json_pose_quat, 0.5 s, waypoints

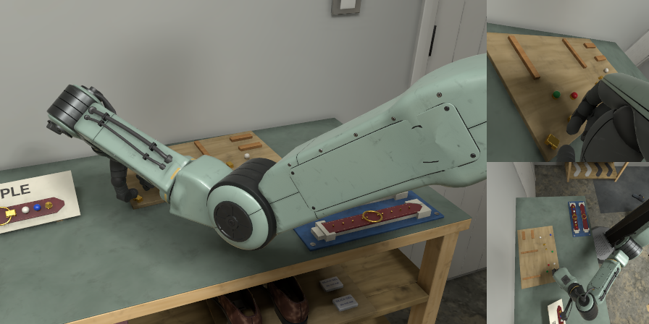R 747 78 879, 0 0 -100, 22 -98 0, 7, tips 22 37 129, 24 75 130, 8 53 90, -13 48 80. Base. Camera -10 431 1393, 68 -56 -48, -64 -77 -1
{"arm": {"position": [0.747, 0.078, 0.879], "rotation": [0.001, 0.994, 0.111, 0.000], "gripper": 0.007, "thumb": [0.022, 0.037, 0.129], "index": [0.024, 0.075, 0.130], "middle": [0.008, 0.053, 0.090], "ring": [-0.013, 0.048, 0.080]}, "base": [0.000, 0.000, 0.000]}

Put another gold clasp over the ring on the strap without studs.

{"arm": {"position": [0.755, 0.079, 0.866], "rotation": [0.002, 0.996, 0.092, 0.000], "gripper": 0.008, "index": [0.024, 0.076, 0.131], "ring": [-0.013, 0.049, 0.080]}}
